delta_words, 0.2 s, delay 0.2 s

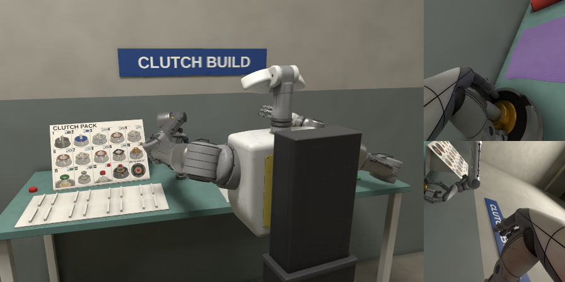R 291 293 1613, -42 7 91, -81 -48 -34, 104, tips 9 -10 133, 25 112 135, 6 113 135, -11 113 131. L -162 500 1669, -1 100 2, -50 1 -86, 60, tips 12 -13 134, 26 -89 135, 7 -89 135, -11 -44 72. Base. Camera 564, 0 25 97, 100 0 0

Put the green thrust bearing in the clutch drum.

R right 139 down 75 away 19 tipnear 41 cw 22 tipleft 15t500500500i500500500m500500500r500500500 L right 0 close 1t500500500i499499500m500500500r500500499
